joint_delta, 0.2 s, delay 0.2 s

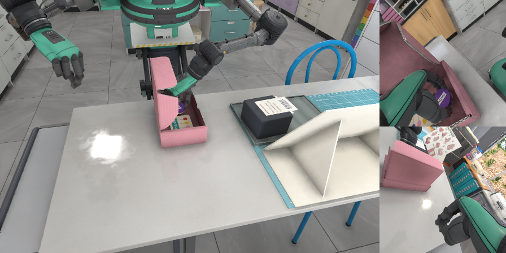R joints 46 62 -16 108 86 -81 -25, 517 -287 951, 7 -3 -100, 62 78 2, 0, tips 14 44 118, 24 46 124, 6 48 124, -10 43 56, -22 42 51. L joints 69 38 -73 105 84 -60 -32, 437 -3 783, -1 0 -100, -1 100 0, 38, tips 15 -19 124, 24 -70 125, 6 -74 125, -10 -43 56, -22 -41 51. Torso joints 189. Base. Camera 1125 -108 1284, -74 16 -65, 20 98 2

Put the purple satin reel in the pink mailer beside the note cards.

R500500499499500500500504t500489503i502505502m498503502r500500502l501500501 L484497494488489516486485t500490498i499503499m500507498r500500500l500500500 B500500500
